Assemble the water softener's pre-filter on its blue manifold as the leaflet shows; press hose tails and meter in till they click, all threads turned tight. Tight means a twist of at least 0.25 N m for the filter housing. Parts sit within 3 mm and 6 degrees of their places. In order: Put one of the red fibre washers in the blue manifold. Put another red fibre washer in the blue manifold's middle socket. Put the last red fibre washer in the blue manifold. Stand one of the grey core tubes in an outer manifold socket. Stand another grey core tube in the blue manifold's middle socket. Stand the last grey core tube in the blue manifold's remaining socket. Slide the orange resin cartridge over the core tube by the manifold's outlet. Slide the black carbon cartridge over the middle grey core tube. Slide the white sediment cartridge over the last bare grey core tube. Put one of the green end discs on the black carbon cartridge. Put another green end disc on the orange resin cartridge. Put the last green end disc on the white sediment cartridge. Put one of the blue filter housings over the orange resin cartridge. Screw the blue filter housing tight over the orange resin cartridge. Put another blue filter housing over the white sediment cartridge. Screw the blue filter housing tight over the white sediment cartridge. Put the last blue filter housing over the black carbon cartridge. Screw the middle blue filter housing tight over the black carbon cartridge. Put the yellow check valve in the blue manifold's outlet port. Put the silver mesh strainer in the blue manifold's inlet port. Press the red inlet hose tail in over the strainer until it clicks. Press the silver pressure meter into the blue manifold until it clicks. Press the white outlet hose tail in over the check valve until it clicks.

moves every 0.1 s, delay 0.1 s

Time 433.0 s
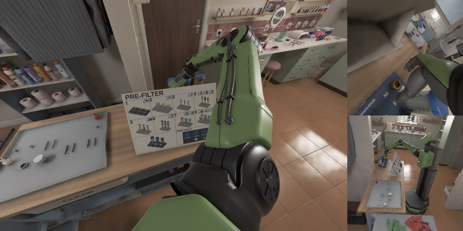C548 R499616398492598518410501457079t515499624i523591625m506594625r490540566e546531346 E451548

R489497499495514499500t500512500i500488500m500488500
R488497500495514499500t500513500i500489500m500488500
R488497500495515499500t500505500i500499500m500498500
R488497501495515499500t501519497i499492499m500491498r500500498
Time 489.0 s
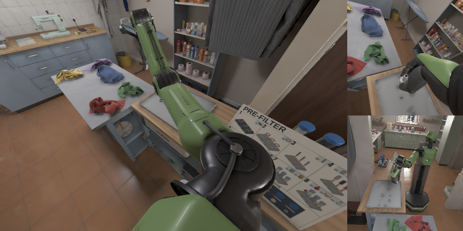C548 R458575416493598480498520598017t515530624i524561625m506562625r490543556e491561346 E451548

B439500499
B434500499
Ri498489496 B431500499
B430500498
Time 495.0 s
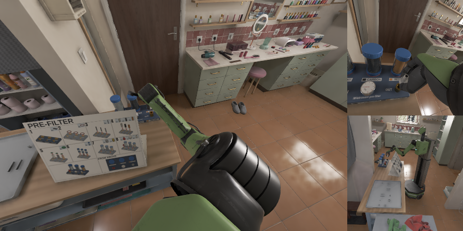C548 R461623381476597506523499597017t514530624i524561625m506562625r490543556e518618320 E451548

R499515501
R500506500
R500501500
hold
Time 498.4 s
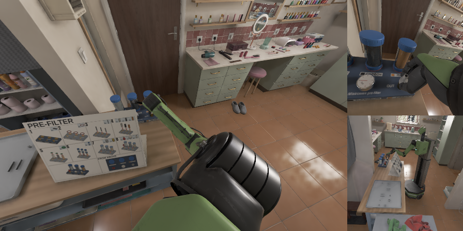C548 R461633381474596508519497598017t515530624i524561625m507562625r490543556e524622315 E451548

Rt501511497i499494498
Ri499495498m500496498
Rt502511497
Rt502510498
R501497500500500500500m500497499
Ri499496499
R500498499
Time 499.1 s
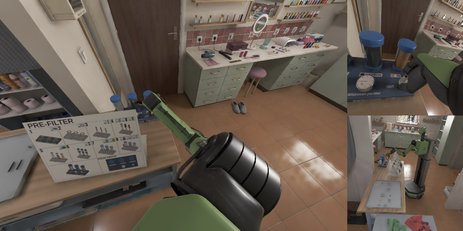C548 R462633381474596508519497598019t516528625i524561625m506562625r490543556e524622315 E451548

Rt501511497
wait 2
Rt501505499i500498500m500499500
Rt500499500i501500500m500499500
Rt500498500i500501500m500501500
Rt500497500i499503500m500503500
Rt500497500i499504500m500504500
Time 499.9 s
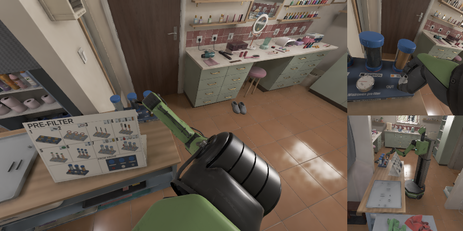C548 R461632381474596508519497598021t516527625i524562626m506563626r490543556e524622316 E451548

Rt500494500i500508500m500508500r500499502
Ri500507500m500507500r500498506
Rt500497500r500498508
Ri500502500r500498506
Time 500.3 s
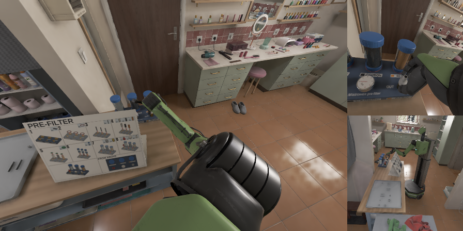C548 R461632381474596508519497598034t515521625i523570626m506570626r490542558e524622316 E451548

Rr500499504
Rt500501500
Rr500500502
hold
hold
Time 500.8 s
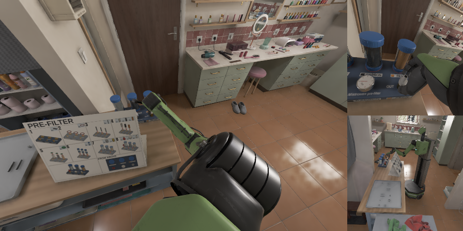C548 R461632381474596508519497598036t515521625i523572626m506572626r490540566e524622316 E451548

R500487500500501500500
R500475500500503500500t500497500i500503500m500503500
R501472500500504501500t500489500i500511500m500512500
R505478499500506502500t500483500i500517500m500517500
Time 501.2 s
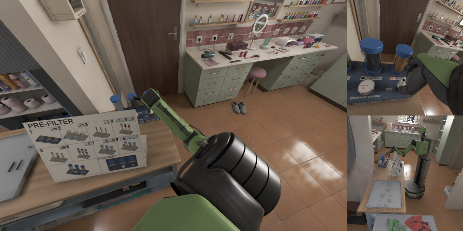C548 R462624381474596509522497597043t515518625i523576626m506576626r490540566e521620319 E451548

R513487499500509502500
R520496498500512503500
R527502497500515503500
R531504495501517504500
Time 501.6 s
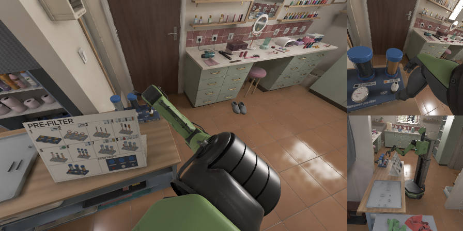C548 R469622381471595513539498592070t515504625i523589626m506589626r490540566e527618320 E451548

R532504495502517504500
R531503494502517504500
R529503494503517505500
R527502494504517506500
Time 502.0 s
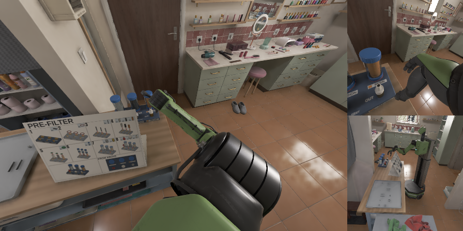C548 R482623379470592524561499580071t515504625i523589626m506589626r490540566e540617319 E451548

R523501495504515506500
R518500496503512505500
R511501497502508503500
R505500499
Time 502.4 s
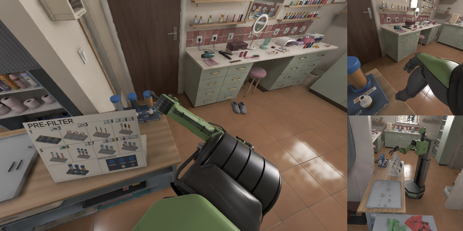C548 R490623377468588534574500567071t515504625i523589626m506589626r490540566e548615318 E451548

hold
R500500500
hold
hold
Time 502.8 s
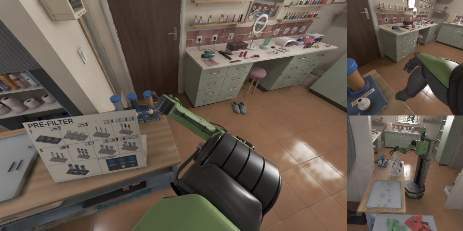C548 R490623377468588535574500567071t515504625i523589626m506589626r490540566e548614318 E451548

hold
hold
hold
hold
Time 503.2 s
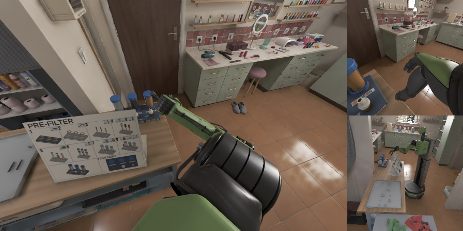C548 R490623377468588535574500567071t515504625i523589626m506589626r490540566e548615318 E451548

done
